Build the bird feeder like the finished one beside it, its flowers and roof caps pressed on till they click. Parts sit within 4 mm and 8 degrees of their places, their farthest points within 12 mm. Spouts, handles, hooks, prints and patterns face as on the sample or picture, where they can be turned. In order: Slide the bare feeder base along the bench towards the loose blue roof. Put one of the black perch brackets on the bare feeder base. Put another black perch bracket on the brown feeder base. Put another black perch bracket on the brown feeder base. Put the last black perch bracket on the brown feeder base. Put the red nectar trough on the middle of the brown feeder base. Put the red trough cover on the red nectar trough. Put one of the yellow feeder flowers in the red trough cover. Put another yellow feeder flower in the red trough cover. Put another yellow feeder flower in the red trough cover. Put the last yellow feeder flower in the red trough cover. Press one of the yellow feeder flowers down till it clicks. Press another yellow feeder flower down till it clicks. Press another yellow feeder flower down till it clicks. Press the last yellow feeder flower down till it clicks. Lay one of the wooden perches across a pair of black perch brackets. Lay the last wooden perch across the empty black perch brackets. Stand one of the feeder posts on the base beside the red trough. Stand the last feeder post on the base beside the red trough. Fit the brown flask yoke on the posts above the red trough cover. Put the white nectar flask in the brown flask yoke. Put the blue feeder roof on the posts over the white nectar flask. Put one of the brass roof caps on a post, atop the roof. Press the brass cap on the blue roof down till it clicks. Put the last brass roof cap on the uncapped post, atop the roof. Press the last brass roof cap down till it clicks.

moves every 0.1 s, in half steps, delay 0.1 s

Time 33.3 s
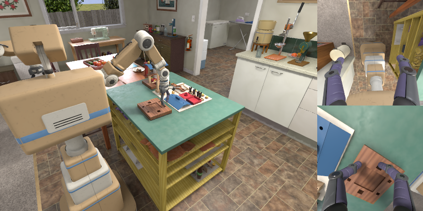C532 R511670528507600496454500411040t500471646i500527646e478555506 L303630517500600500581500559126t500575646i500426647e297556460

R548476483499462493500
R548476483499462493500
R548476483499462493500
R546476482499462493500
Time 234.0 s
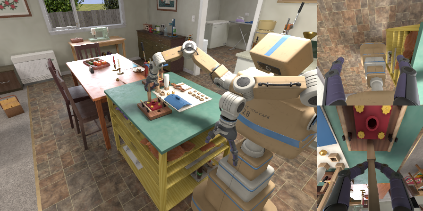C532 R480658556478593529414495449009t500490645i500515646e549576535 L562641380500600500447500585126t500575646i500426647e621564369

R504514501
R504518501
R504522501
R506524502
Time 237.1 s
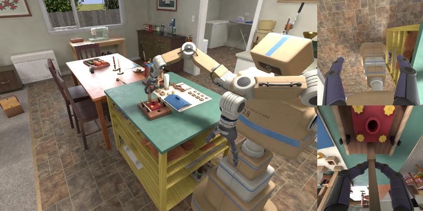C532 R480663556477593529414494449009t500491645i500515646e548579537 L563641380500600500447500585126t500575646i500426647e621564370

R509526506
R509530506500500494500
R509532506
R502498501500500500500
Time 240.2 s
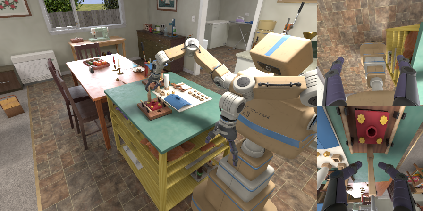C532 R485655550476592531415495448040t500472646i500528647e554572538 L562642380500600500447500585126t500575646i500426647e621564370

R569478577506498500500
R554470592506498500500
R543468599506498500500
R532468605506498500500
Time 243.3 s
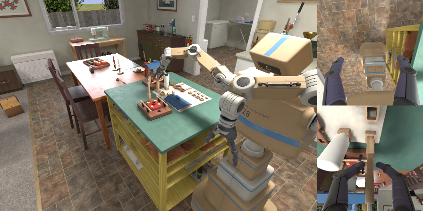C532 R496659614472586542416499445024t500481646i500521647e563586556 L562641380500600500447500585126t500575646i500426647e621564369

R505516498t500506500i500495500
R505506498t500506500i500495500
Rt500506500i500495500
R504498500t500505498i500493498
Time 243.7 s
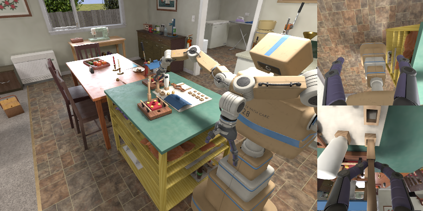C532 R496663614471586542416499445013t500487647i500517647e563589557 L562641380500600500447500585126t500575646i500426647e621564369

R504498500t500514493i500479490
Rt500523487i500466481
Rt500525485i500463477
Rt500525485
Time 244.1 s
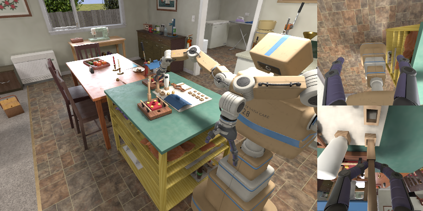C532 R496663614472586542416499445009t500490646i500515646e563589557 L562641380500600500447500585126t500575646i500426647e621564369

R505494498i500463478
R505482498t500524486
R505468498
R505454498
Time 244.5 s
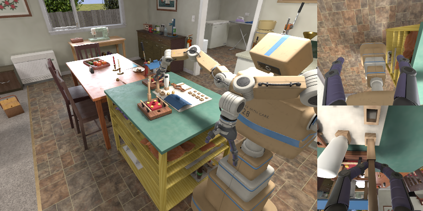C532 R496661614471586542416499445009t500490645i500515646e563588557 L562641380500600500447500585126t500575646i500426647e621564369

R505444493500498500500
R504444467500484500500e517458490
R506450440500470500500
R510460425500464500500
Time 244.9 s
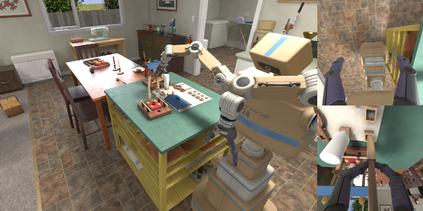C532 R496651609469586540421499439009t500490645i500515646e565582555 L562642380500600500447500585126t500575646i500426647e621564369

R510468420500462500500
R507472417500460500500
R505474416497460501500
R505476416497460501500
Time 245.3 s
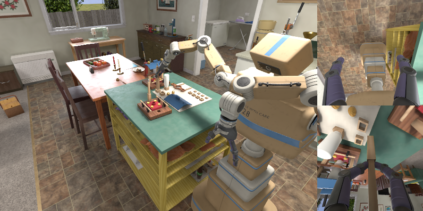C532 R497645592459586530441500420009t500490645i500515646e577573555 L562641380500600500447500585126t500575646i500426647e621564370

R505478416497460501500
R505480416498462499500
R506482414498462499500
R505484416498462499500
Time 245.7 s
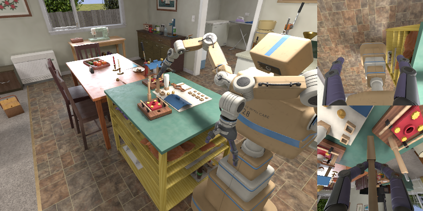C532 R497641575452586517465499406009t500490645i500515646e585569555 L562641380500600500447500585126t500575646i500426647e621564370

R505484416497460501500
R506486414497460501500e509504506
R506490414498462499500e503510510
R505496416498462499500e495508507
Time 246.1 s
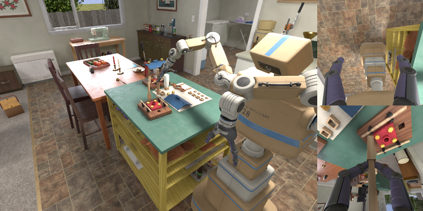C532 R498638556449586502493498400009t500490645i500515646e589568555 L562641380500600500447500585126t500575646i500426647e621564370

R505500416498462499500
R506506414498460499500
R505512416498460499500
R503526422497462501500
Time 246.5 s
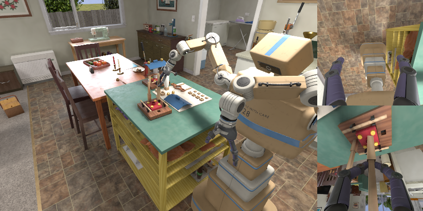C532 R498640538451586488520498402009t500490645i500515646e588569556 L562642380500600500447500585126t500575646i500426647e621564370

R504538431497462501500
R504546452500468500500
R502546473500474500500
R503536486500482500500
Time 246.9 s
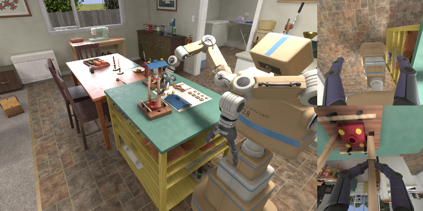C532 R498649525456586475544497410009t500490645i500515646e583573558 L562642380500600500447500585126t500575646i500426647e621564370

R504524495499490502500
R504512500499496502500
R502504501t500524487i500462477
R502498501500500500500
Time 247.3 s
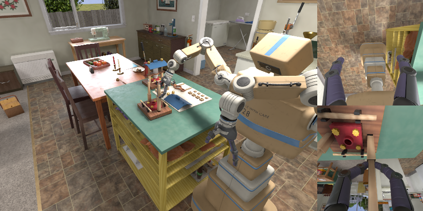C532 R498654524457586472551497414009t500490645i500515646e581576559 L562641380500600500447500585126t500575646i500426647e621564369

hold
hold
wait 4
R502498501
R500500500501498498500
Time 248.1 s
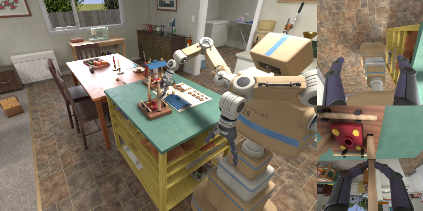C532 R498654524457586472551497414009t500490645i500515646e581576559 L562641380500600500447500585126t500575646i500426647e621564369

R498504499
R500506500
R502508501
R504508500
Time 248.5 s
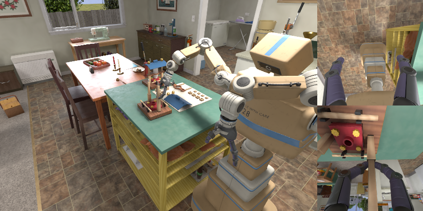C532 R498656525459587472551497414009t500490645i500515646e579577559 L562642380500600500447500585126t500575646i500426647e621564369

R504508500
R503508499
R503512499
R503510499
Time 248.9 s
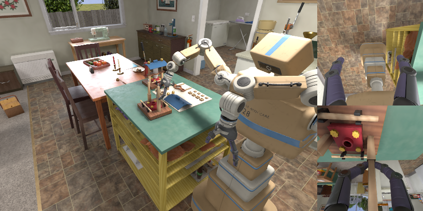C532 R498658524458586472551497414009t500490645i500515646e579578559 L563641380500600500447500585126t500575646i500426647e621564369

R502496501500500500500
hold
R503496499
hold
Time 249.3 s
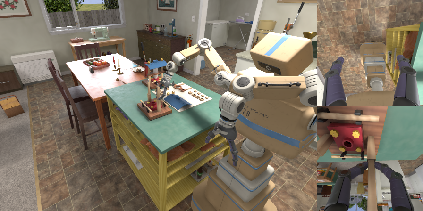C532 R497658525458586471551496414009t500490646i500515646e579578559 L562642380500600500447500585126t500575646i500426647e621564370

hold
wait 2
R504500500
R504502500
R506506500501498498500
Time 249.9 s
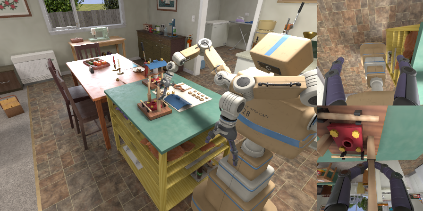C532 R497658524458586472551497414009t500490646i500515646e579578560 L562641380500600500447500585126t500575646i500426647e621564369

R504510500
R504516500
R504520501
R504520501
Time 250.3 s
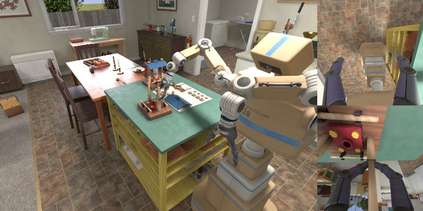C532 R498658524458586471552497415009t500490645i500515646e578579560 L563641380500600500447500585126t500575646i500426647e621564370

R504522501
R504524501
R504526501
R506524502
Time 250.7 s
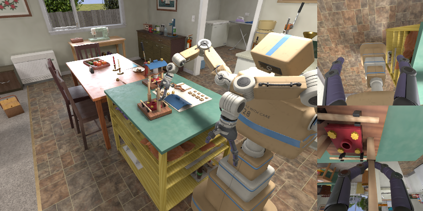C532 R498660524458586471552496415009t500490645i500515646e578580560 L563642380500600500447500585126t500575646i500426647e621564370

R506524502
R506524500
R506524502501502496500
R506524502
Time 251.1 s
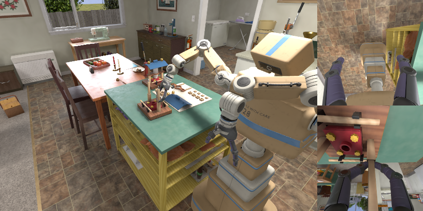C532 R498663524458586471552496415009t500490645i500515646e577581560 L563642380500600500447500585126t500575646i500426647e621564370

R506526502t500525486i500463479
R506530502
R502498501500500500500
R502498501503500499500
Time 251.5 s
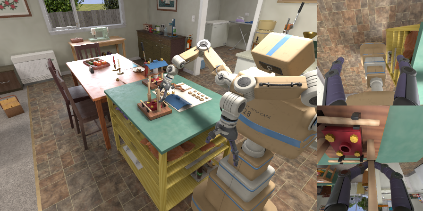C532 R498663524458586470552496414009t500490646i500515645e577582560 L563641380500600500447500585126t500575646i500426647e620564370

hold
hold
hold
hold
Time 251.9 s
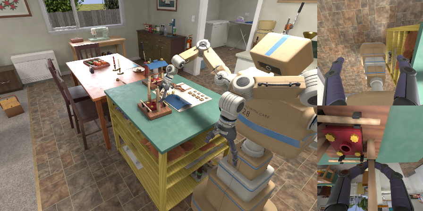C532 R497663524458586471552496414009t500490646i500515646e577581560 L562642380500600500447500585126t500575646i500426647e621564370

hold
R506502500
R509504499
R508508501
R506514500501500496500
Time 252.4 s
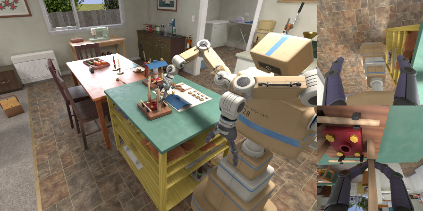C532 R498663524458586471552496414009t500490645i500515646e577581560 L562641380500600500447500585126t500575646i500426647e621564370

R506518500
R506522502
R507528503
R507532503502500494500
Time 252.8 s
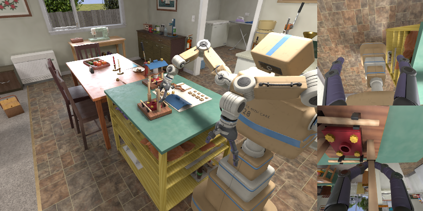C532 R498663524458586471552496414009t500490645i500515645e577581560 L563641380500600500447500585126t500575646i500426647e621564370

R507536503
R509540504
R502498501502500501500
hold
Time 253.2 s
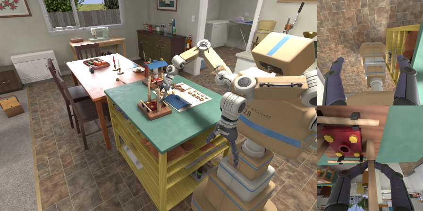C532 R498664524458586470552495414009t500490646i500515645e577582561 L563642379500600500447500585126t500575646i500426647e620564370

R498500499502500501500
hold
hold
hold
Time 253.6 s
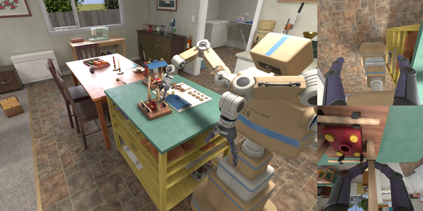C532 R497663524459586470551495414009t500490646i500515645e577581560 L562642380500600500447500585126t500575646i500426647e621564370

R508500501503500499500t500516492i500476489
R508498501t500503499i500496499
Rt500498500i500501500
R504496501502500501500t500497500i500504500
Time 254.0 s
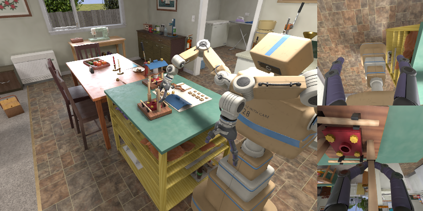C532 R498663524459587471552496414011t500488646i500516646e577581560 L562641380500600500447500585126t500575646i500426647e621564370

Rt500490500i500508500
R504492500t500476499i500522500
Rt500469500i500531500
R503492499t500470500i500529500
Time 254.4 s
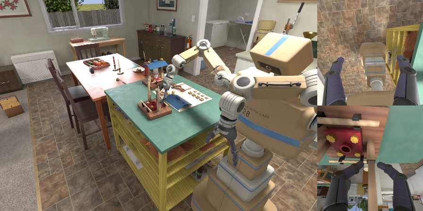C532 R498663525459587472552497414043t500471646i500530646e577581560 L562641380500600500447500585126t500575646i500426647e621564369

R503488499i500517500
R503480499
R503456499
R505438504
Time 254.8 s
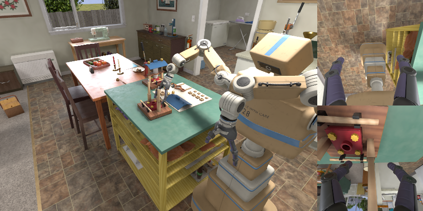C532 R498660524459587472552497414089t500447646i500552647e578580560 L562641380500600500447500585126t500575646i500426647e621564369

R509448527503494497500
R515476553506486491500
R528506576509480488500
R538522588510476487500
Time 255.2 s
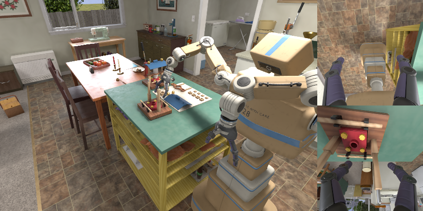C532 R500653532464589472557497418089t500447646i500552647e581575558 L562641380500600500447500585126t500575646i500426647e621564369

R546526591512476485500
R550526591514476486500
R553526590515476489500
R551524589515476489500
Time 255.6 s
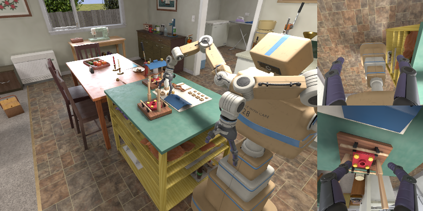C532 R510659551478594474570497429089t500447646i500552647e581573557 L562641380500600500447500585126t500575646i500426647e621564369

R553524590515476489500
R553524590515476489500
R553524590517476490500
R552524592519476490500
